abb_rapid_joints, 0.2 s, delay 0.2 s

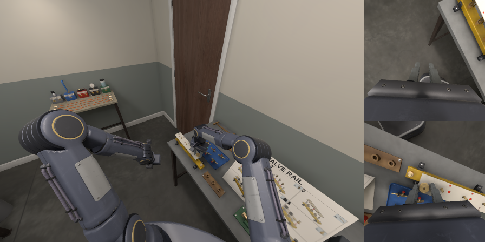R joints -21 71 8 59 -30 62 -123, 574 47 99, 0 0 -100, 28 96 0, 32. L joints 26 23 15 128 -85 25 77, 415 297 132, 35 10 -93, 26 -97 0, 24. Torso joints 572. Base. Head 15 39. Camera 57 24 798, 75 20 -63, 26 -97 0
T_ROB_R: MoveAbsJ [-20.7,70.9,8.2,58.6,-29.8,62.5,-123.1], vmax, fine, tool0;
T_ROB_R: g_MoveTo 31.8;
T_ROB_L: MoveAbsJ [26.0,22.7,15.3,128.1,-85.4,24.6,76.8], vmax, fine, tool0;
T_ROB_L: g_MoveTo 23.6;
Set_torso [572.0];
Set_base [0.0,0.0,0.0];
Set_head [15.0,38.6];

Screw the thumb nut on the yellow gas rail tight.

T_ROB_R: MoveAbsJ [-19.1,71.1,11.3,58.8,-33.1,63.2,-138.8], vmax, fine, tool0;
T_ROB_R: g_MoveTo 21.8;
